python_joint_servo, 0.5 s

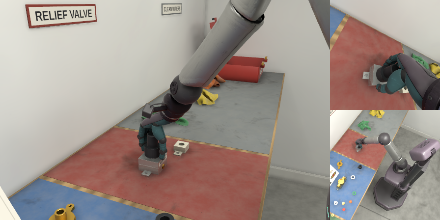R joints -12 39 -20 104 36 4 -19, 601 -41 57, -2 0 -100, 96 -28 -2, 59, tips 15 10 125, 21 84 125, 4 83 125, -12 83 121, -27 86 110. Torso joints 700. Camera 201 579 461, 47 -81 -35, -86 -50 0
arm.servo_j([-0.212, 0.687, -0.344, 1.818, 0.635, 0.066, -0.330])
arm.gripper.move(0.059)
arm.move_thumb(0.015, 0.010, 0.125)
arm.move_index(0.021, 0.084, 0.125)
arm.move_middle(0.004, 0.083, 0.125)
arm.move_ring(-0.012, 0.083, 0.121)
arm.move_little(-0.027, 0.086, 0.110)
torso.move(0.700)

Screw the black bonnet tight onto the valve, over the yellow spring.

arm.servo_j([0.525, 0.731, 0.400, 1.729, 0.581, 0.258, -1.236])
arm.move_thumb(0.016, 0.009, 0.125)
arm.move_middle(0.004, 0.084, 0.125)
arm.move_ring(-0.012, 0.084, 0.121)
arm.move_little(-0.027, 0.085, 0.110)
torso.move(0.699)
